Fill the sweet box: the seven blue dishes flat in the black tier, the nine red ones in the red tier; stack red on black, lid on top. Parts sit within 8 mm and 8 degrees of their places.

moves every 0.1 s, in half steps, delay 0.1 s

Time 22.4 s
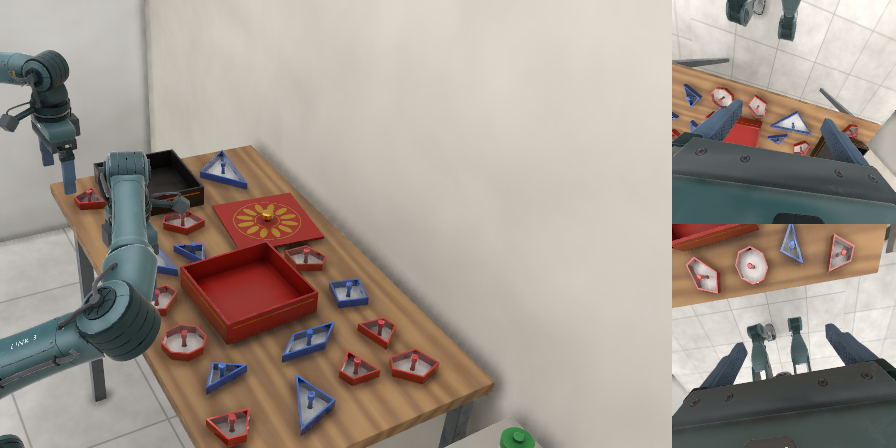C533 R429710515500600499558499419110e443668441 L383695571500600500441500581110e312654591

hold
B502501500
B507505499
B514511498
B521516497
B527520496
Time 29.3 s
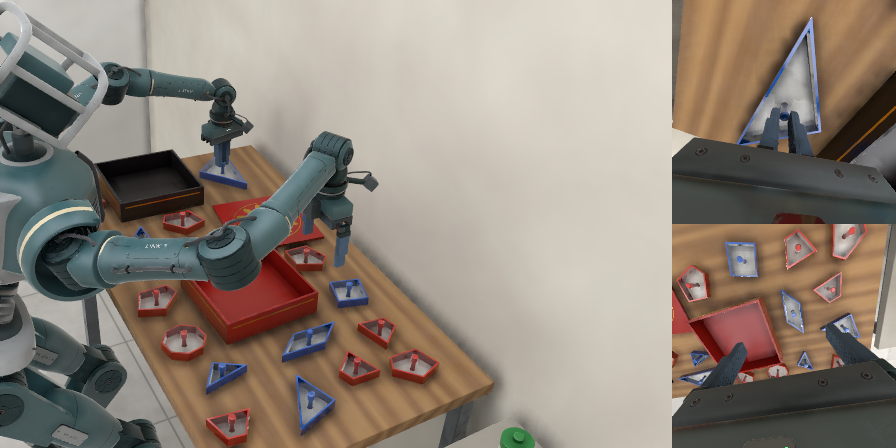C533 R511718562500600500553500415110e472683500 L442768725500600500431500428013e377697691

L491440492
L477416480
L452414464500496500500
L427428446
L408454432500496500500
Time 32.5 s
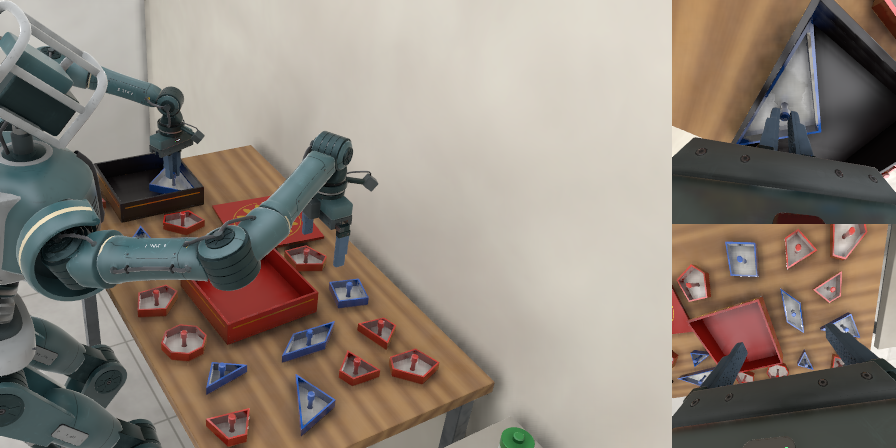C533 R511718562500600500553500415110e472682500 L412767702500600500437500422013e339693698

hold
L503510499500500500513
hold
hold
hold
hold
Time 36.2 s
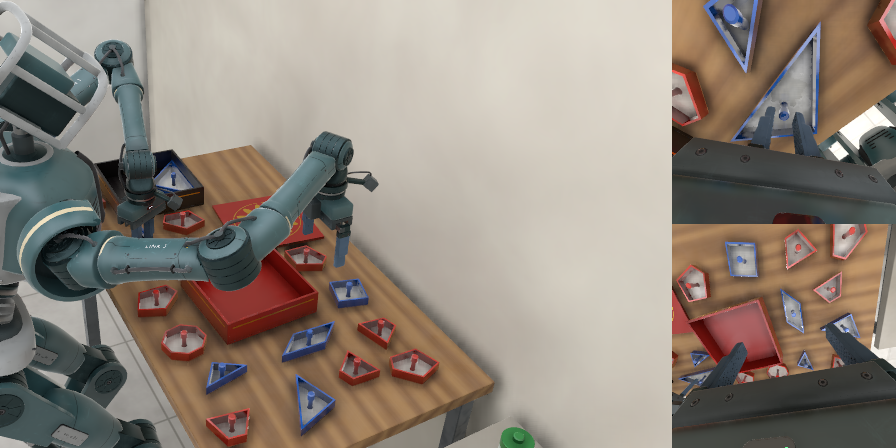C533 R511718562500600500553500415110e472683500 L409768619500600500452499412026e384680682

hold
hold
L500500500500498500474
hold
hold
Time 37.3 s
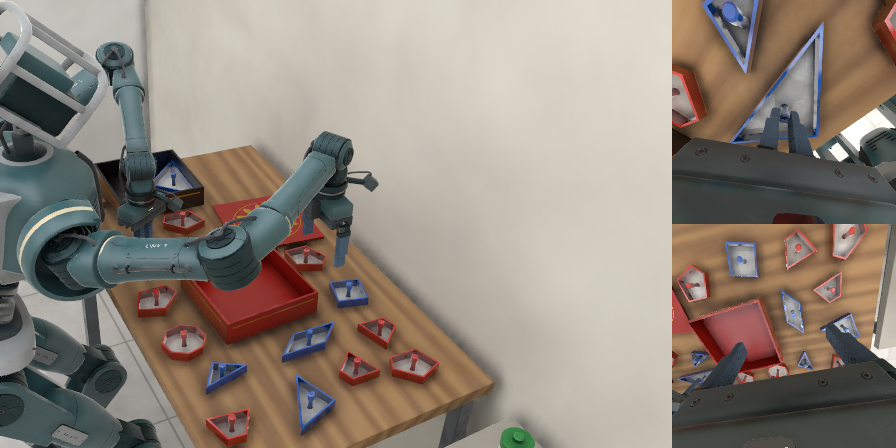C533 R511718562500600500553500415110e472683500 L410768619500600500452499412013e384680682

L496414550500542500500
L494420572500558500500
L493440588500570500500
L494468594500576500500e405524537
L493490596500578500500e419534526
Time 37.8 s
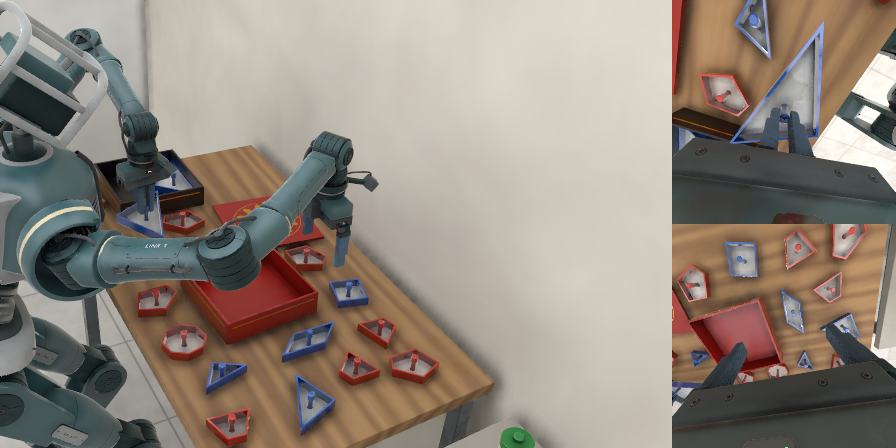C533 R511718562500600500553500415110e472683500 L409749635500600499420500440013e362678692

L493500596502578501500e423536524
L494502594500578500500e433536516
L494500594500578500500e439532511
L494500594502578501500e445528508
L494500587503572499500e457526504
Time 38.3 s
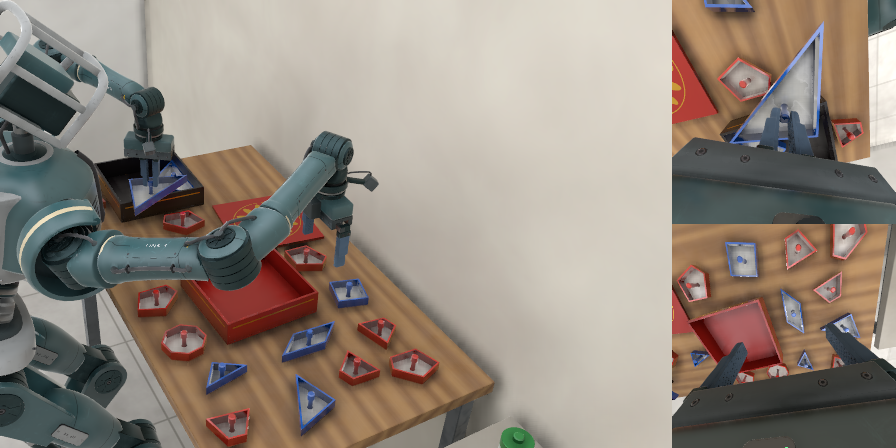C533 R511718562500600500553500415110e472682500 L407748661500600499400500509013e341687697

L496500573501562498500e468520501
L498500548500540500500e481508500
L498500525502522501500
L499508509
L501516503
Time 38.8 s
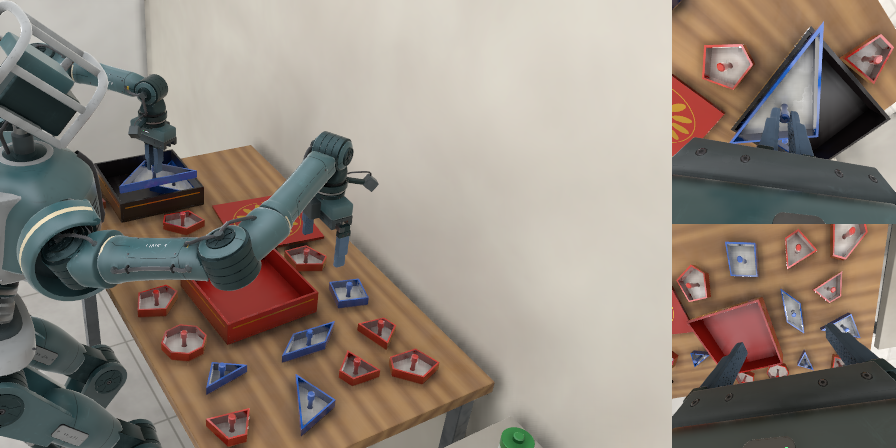C533 R511718562500600500553500415110e472683500 L406749677499600500416500554013e333691698

L501520498
L501518498
hold
L500502500
hold
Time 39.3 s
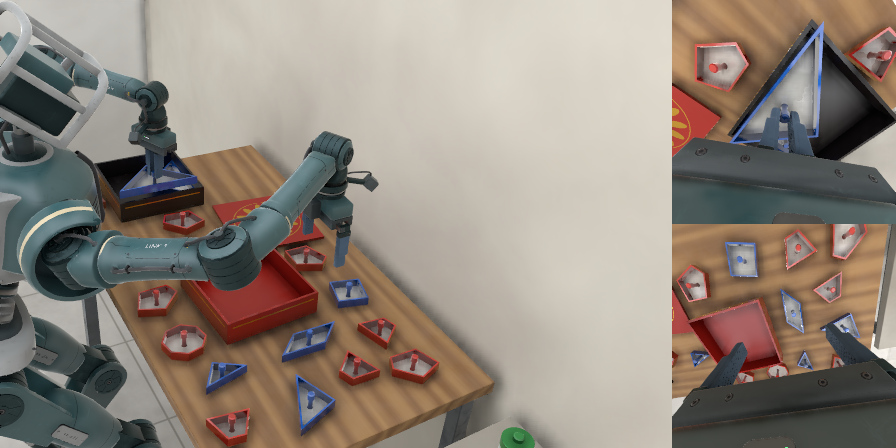C533 R511718562500600500553500415110e472683500 L406753677499600500416499554013e334693698

hold
L503504499
L503510499
L504522500
L504532500
L503540499
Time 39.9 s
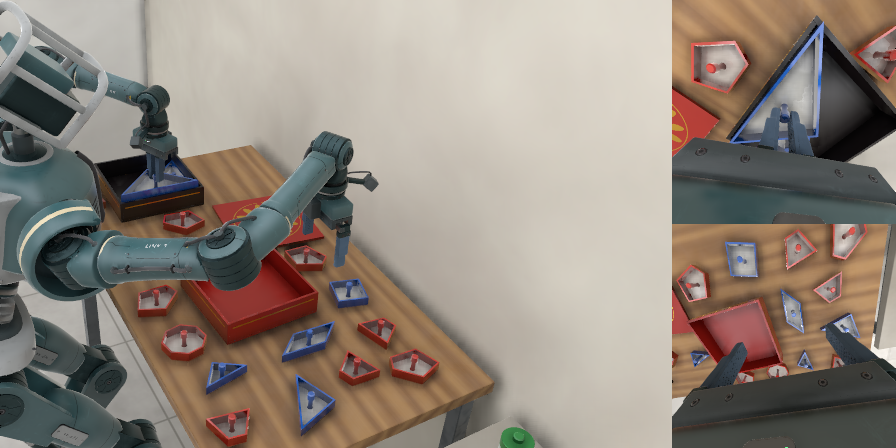C533 R511718562500600500553500415110e472683500 L406756677499600500416500554013e335693698

L500542500
L500536500
L503526499
L503516499
L503510499
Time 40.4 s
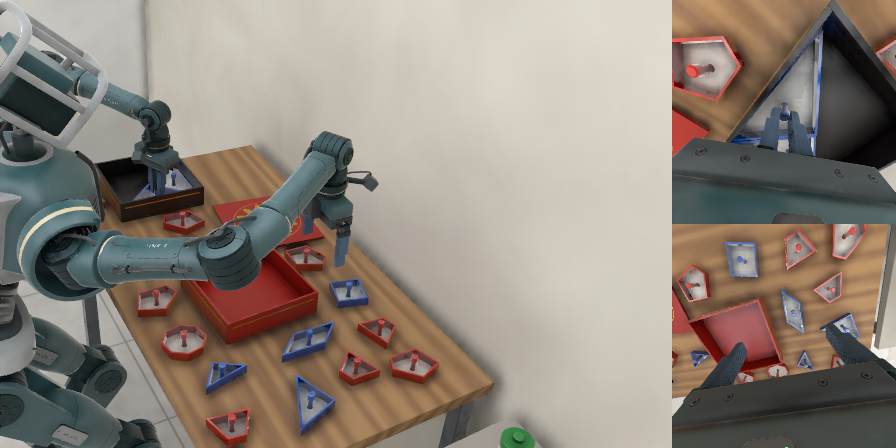C533 R511718562500600500553500415110e472683500 L407766677499600500416500554013e336696699

L503508499
hold
hold
L503508499500500500513
hold
hold
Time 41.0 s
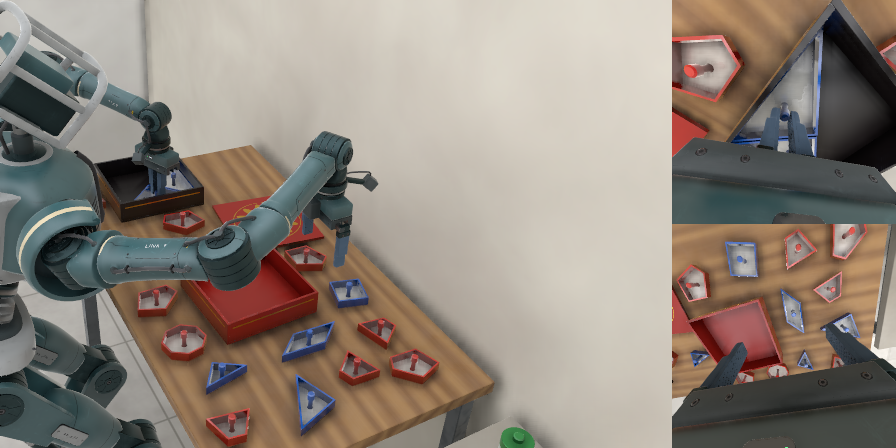C533 R511718562500600500553500415110e472683500 L407767677500600500416500554016e337697699

hold
hold
hold
L500486500
L499468497
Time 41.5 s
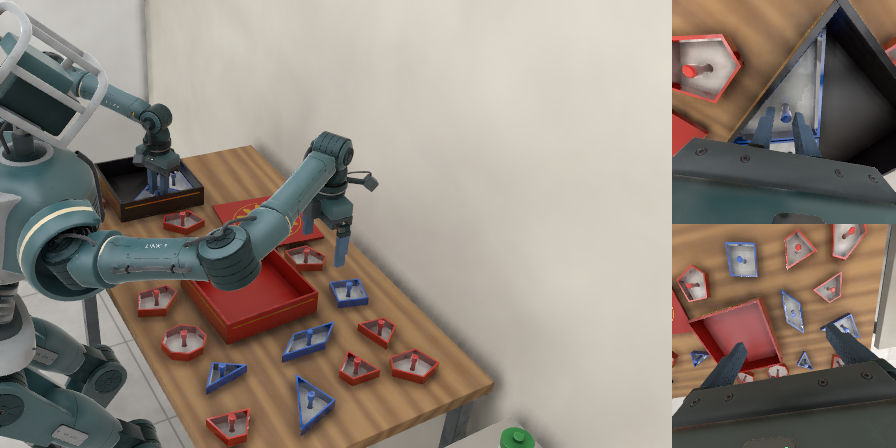C533 R511718562500600500553500415110e472683500 L407767677499600500416500554026e337697699

L504452491497502501500e502478497
L513446475496504502500
L532462447491506506500
L550484415486508510500
L560496396482510513500
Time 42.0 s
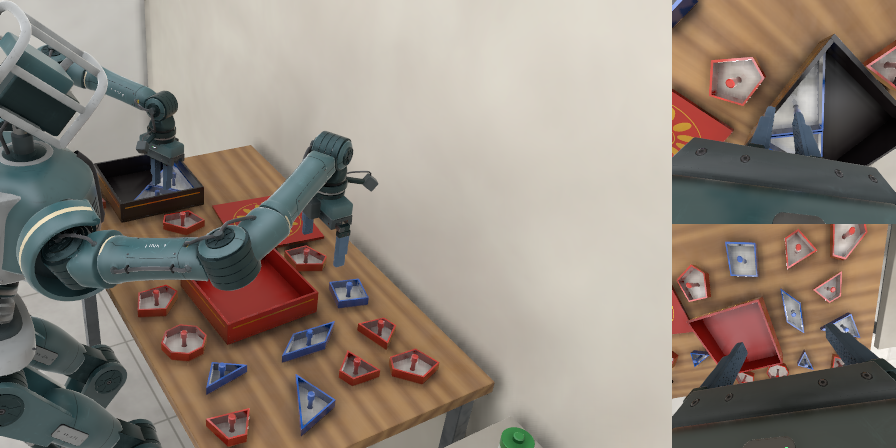C533 R511718562500600500553500415110e472683500 L412756669496600495418500557026e342692698

L563500386481512514500e623484475
L565500385481512514500e623490465
L566498383482512513500e618500457
L562498388482510513500e611510450
L558498399482510513500e598514447
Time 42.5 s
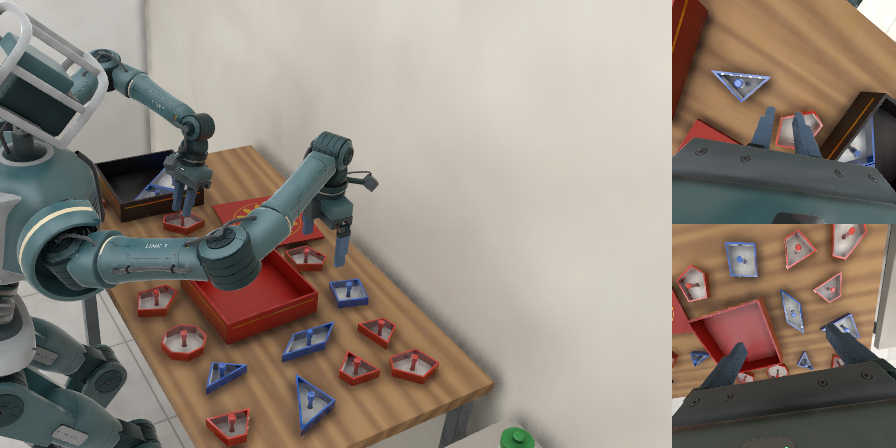C533 R511718562500600500553500415110e472683500 L430756638482596480425499566026e374689690

L542498427487508509500
L525500457492504505500
L512510481
L503518495
L500520500
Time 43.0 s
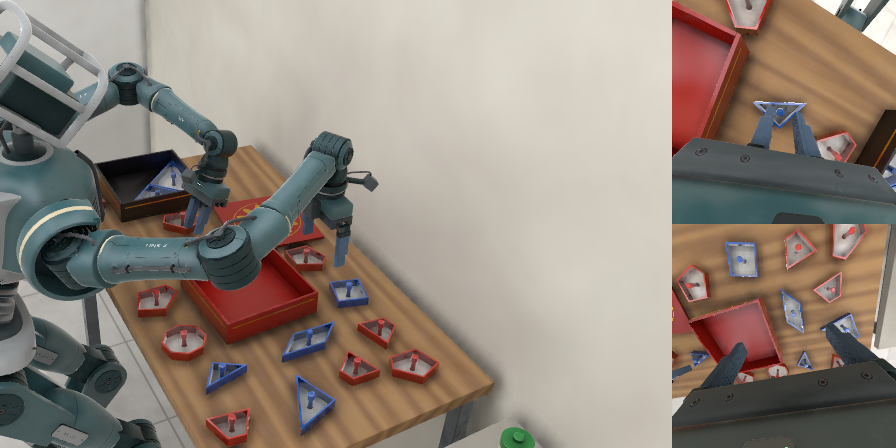C533 R511718562500600500553500415110e472682500 L438757624475593474428500569026e391692681

L499520502
hold
hold
L502500501
hold
L500502500
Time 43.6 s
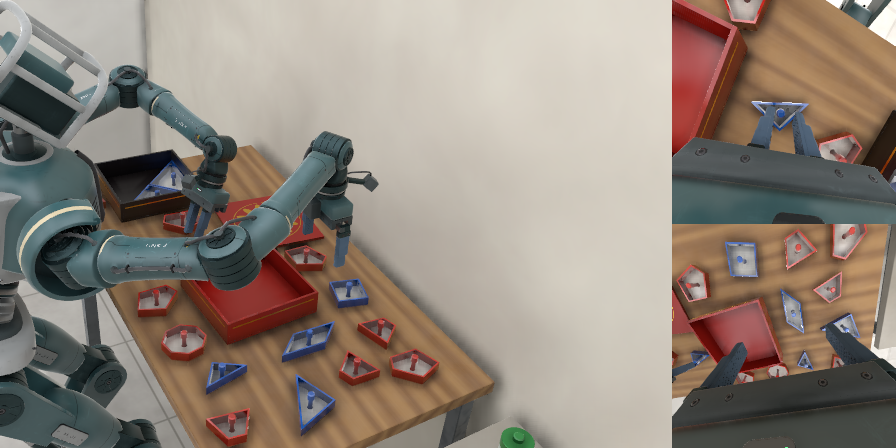C533 R511718562500600500553500415110e472682500 L438760624475593474428500569026e391694681

L500506500
L501514498
L503528499
L503538499
L501532498
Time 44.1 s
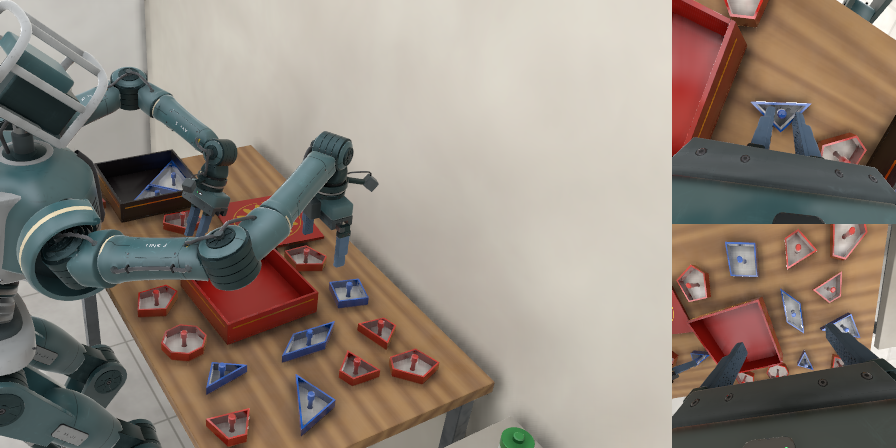C533 R511718562500600500553500415110e472682500 L438763624475593474428500569026e392696681

L500520500
hold
L500502500
L500500500500500500474
hold
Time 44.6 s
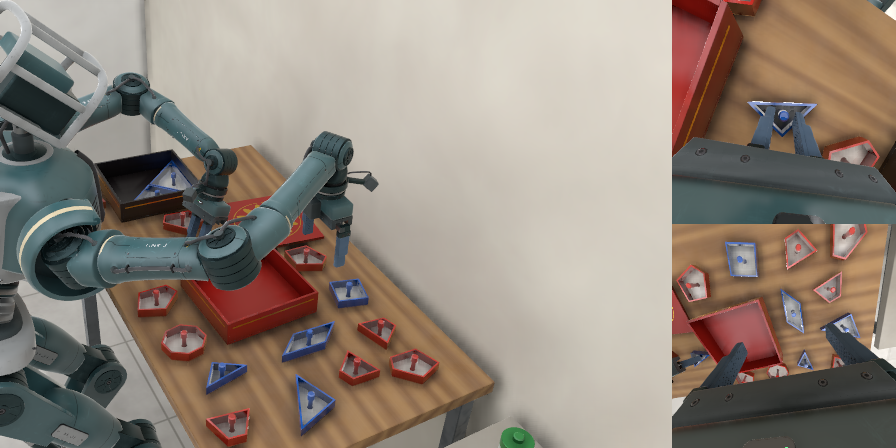C533 R511718562500600500553500415110e472682500 L438768624475593474428500569026e393699681

hold
hold
hold
hold
L498486503
L490466508500502500500
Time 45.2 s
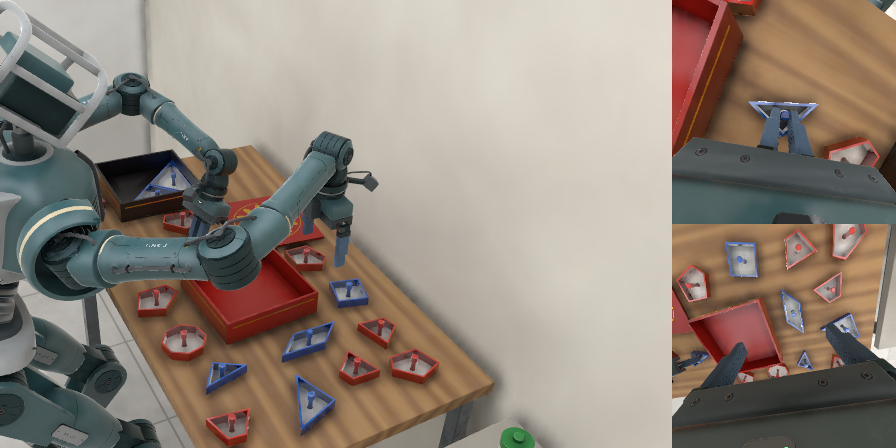C533 R511718562500600500553500415110e472682500 L438768624475593474428500569013e392699681

L468434527500508500500e462460523
L443412551500514500500e437450536
L419416574500518500500e410458547
L403436588502522501500e394474551
L397466593501526503500e386496548
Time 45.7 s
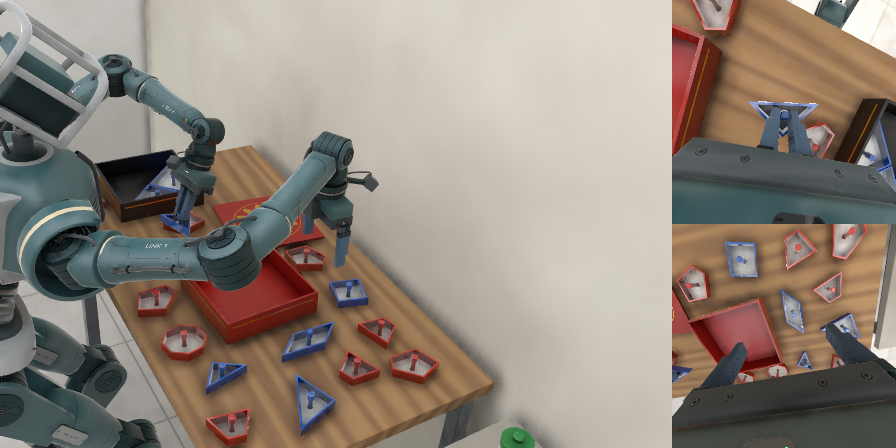C533 R511718562500600500553500415110e472683500 L427751634474593476434501575013e379689688

L397488593501526503500e387510539
L396500595499524502500e381516530
L395502594499524502500e381518519
L401500588501524503500
L415500576502522501500
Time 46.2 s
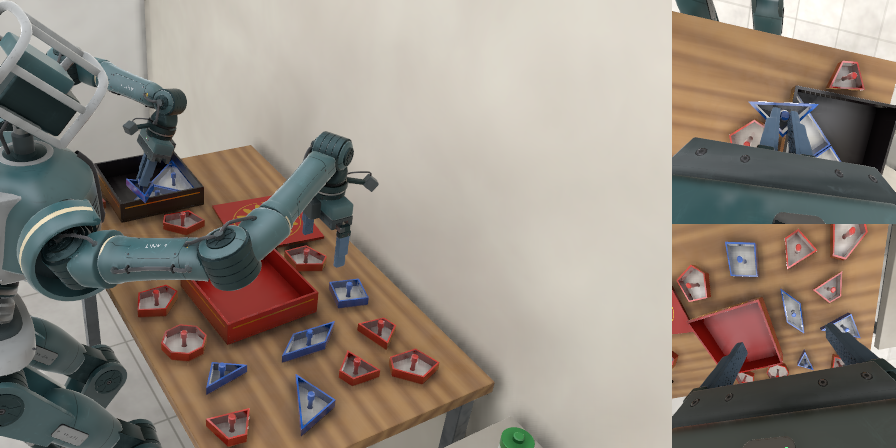C533 R511718562500600500553500415110e472683500 L399747659469593482453501588013e346691698

L442500553502514501500
L469502530501508503500
L489510514
L497518505
L500520500
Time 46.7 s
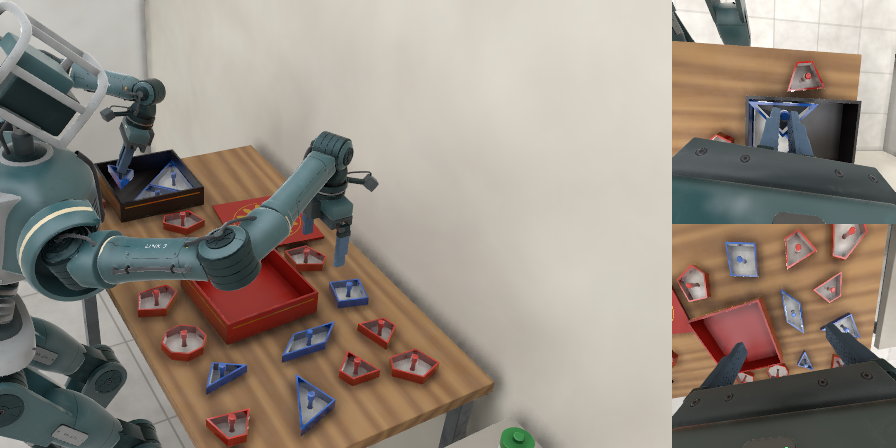C533 R511718562500600500553500415110e472683500 L385748672466593486463500593013e331696698

L500520500
L500512500
hold
hold
hold
hold
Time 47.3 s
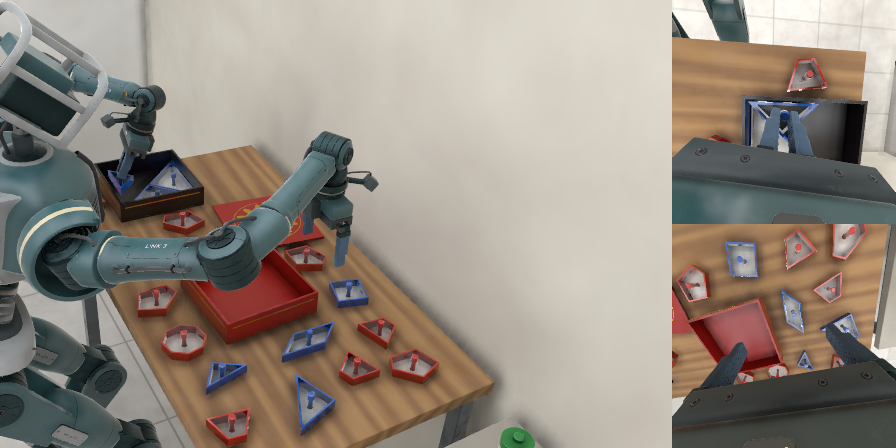C533 R511718562500600500553500415110e472683500 L385752672466593487463500593013e331697698

L503504499
L503510499
L503524499
L503536499
L502544501
L502544501
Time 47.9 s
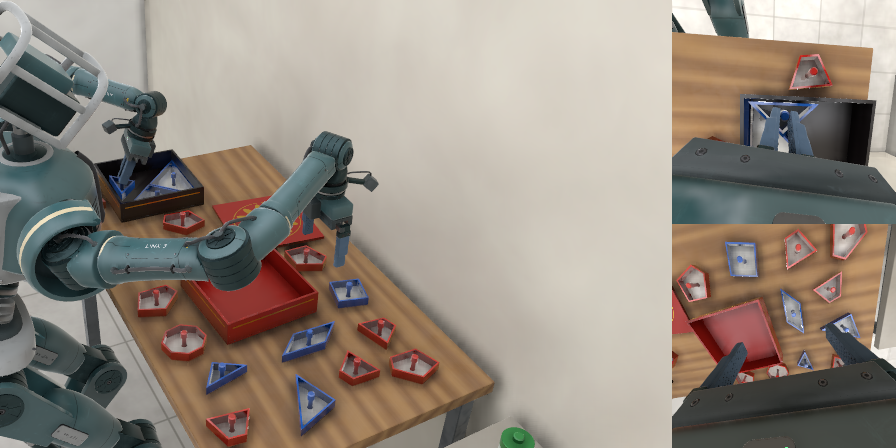C533 R511718562500600500553500415110e472683500 L386756672466593487463500593013e332699698

L501536498
L500528496e504498500
L502518489e506498502
L504510486e506498502
Re498494499 L502506489e504500500
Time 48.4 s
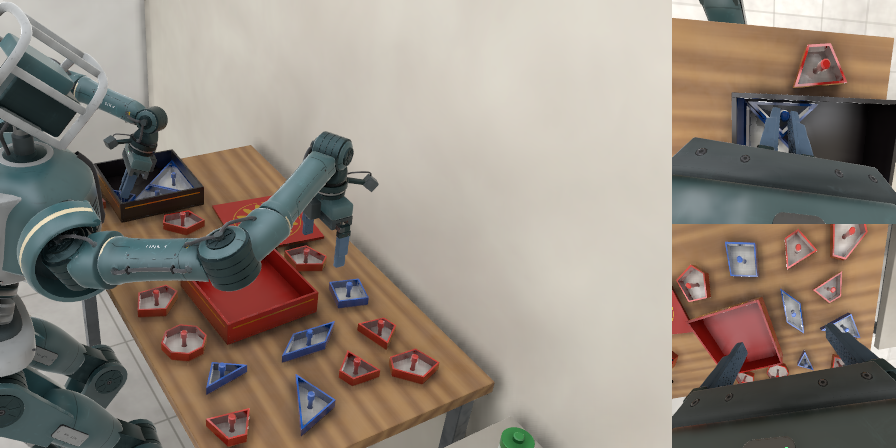C533 R511718562500600500553500415110e472683500 L386765671466593487463500593013e334700699

L500504496
hold
hold
hold
hold
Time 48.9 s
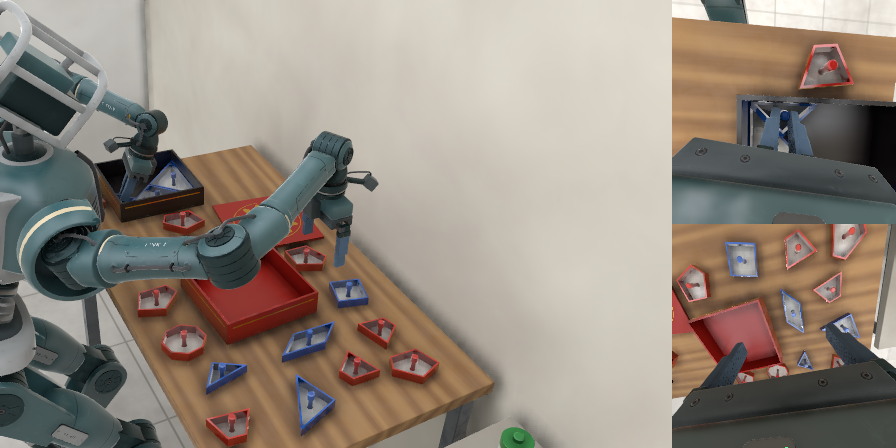C533 R511718562500600500553500415110e472682500 L386767669466593487463500593013e335700699

L500500500501500498513
hold
L500500500500500500500
hold
hold
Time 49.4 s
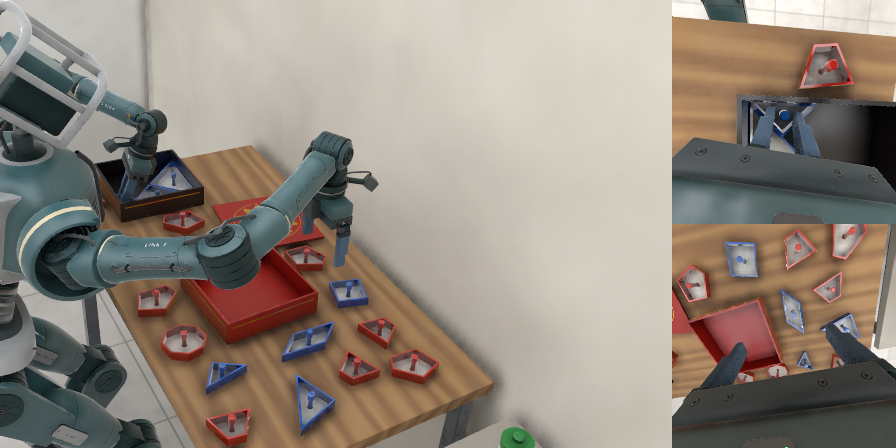C533 R511718562500600500553500415110e472682500 L386767669466593487463500593026e335700699

hold
L500484500
L501468498
L509452489501500498500
L522442476502500494500
L547460449505502489500
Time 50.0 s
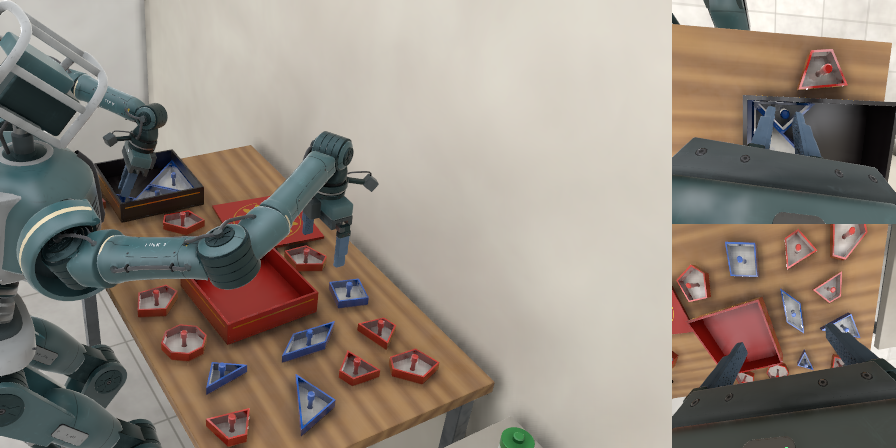C533 R511718562500600500553500415110e472682500 L387760668467593487463500593026e335699699

L572486425505502484500e579472499
L588500407507504481500e608470491
L594502401510502478500e616472482
L596502398508502477500e622476469
L597502396506502475500e623482456
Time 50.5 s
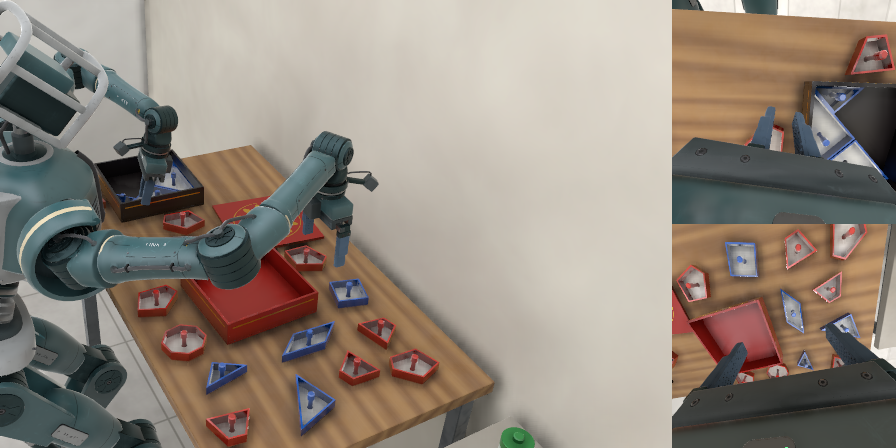C533 R511718562500600500553500415110e472682500 L406755648481598494466499594026e357691697

L597502396506502475500e618482445
L596500398506502475500e614486433
L599500397506504475500e608488424
L600500396506504475500e601488413
L599500397506502475500e592492405
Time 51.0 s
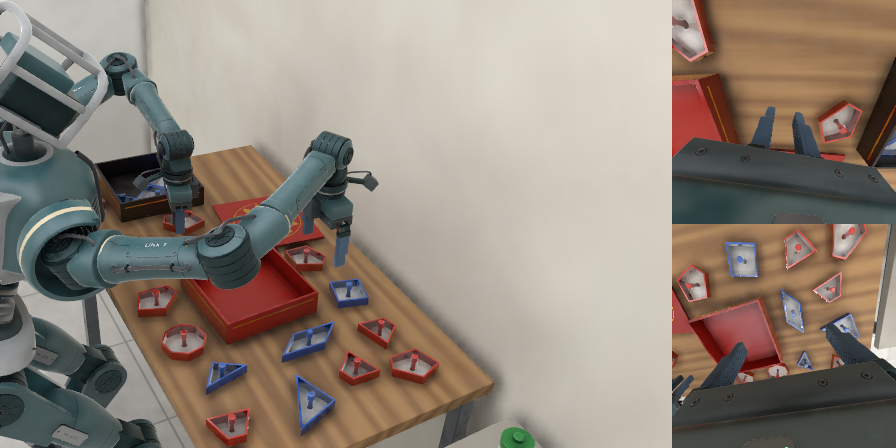C533 R511718562500600500553500415110e472682500 L432755620502600501468500595026e389687681

L599500397506502475500e581494400
L598500399506502475500
L600498400506502475500
L594500406508502477500
L582502417507502478500
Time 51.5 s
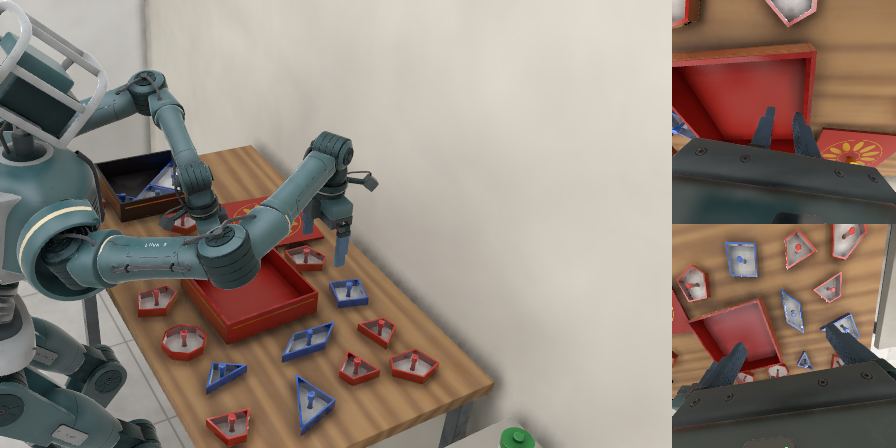C533 R511718562500600500553500415110e472682500 L458755592523597507470500595026e410686653

L554504445503502485500
L530506472501502491500
L515504491
hold
hold
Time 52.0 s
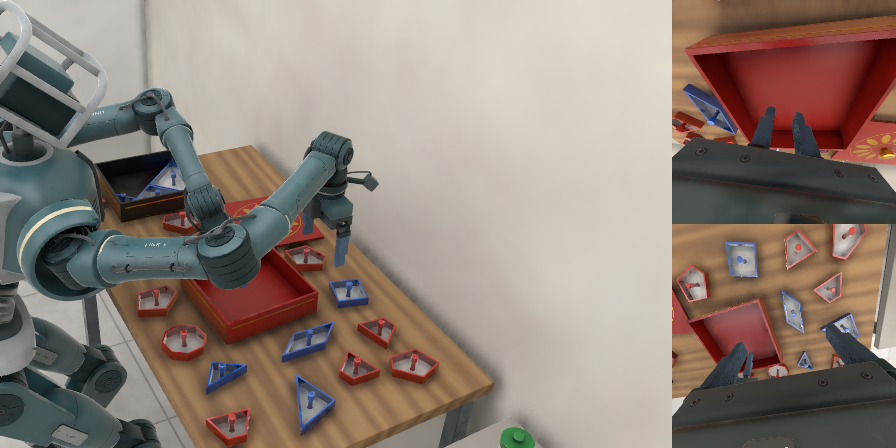C533 R511718562500600500553500415110e472682500 L471756579534594510472500596026e416688637

hold
B500499500
B500496500
B499493500
B499489500
B499485500
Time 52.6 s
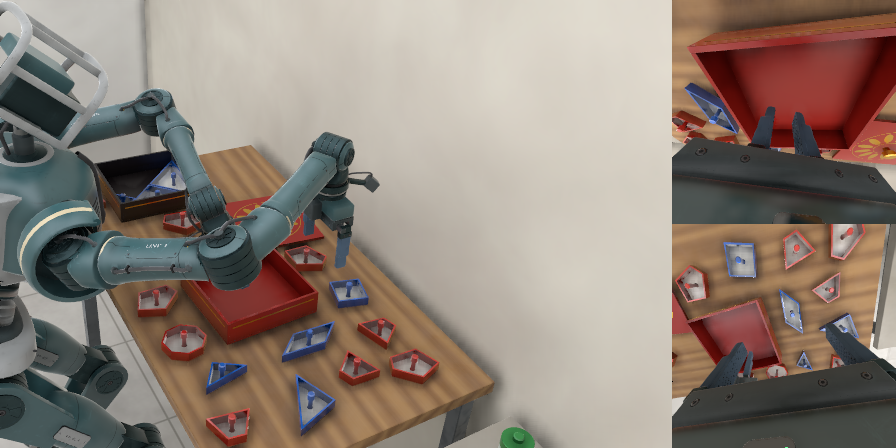C533 R512718560500600500553500415110e473682498 L472756578534594510472500596026e417688636

B500481500
B500478500
B499475500
B499472500
B499470500
